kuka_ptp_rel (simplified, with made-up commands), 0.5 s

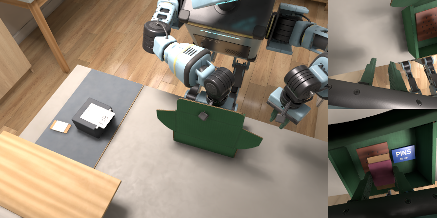R joints 140 -6 -94 61 -73 93 -115, 542 83 114, -1 0 -100, 4 -100 0, 45. L joints 153 52 -100 99 110 -100 20, 507 295 164, -1 -1 -100, -45 -89 1, 28. Torso joints 295. Base. Camera 1071 152 941, -51 -25 -83, -38 92 -5

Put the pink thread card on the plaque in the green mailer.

R: PTP_REL {A1 -7.09, A2 -2.57, A3 -3.82, A4 -0.54, A5 -4.49, A6 -6.10, A7 1.21}
R: GRIP(55.1)
L: PTP_REL {A1 0.02, A2 0.16, A3 0.01, A4 0.09, A5 -0.01, A6 0.00, A7 -0.05}
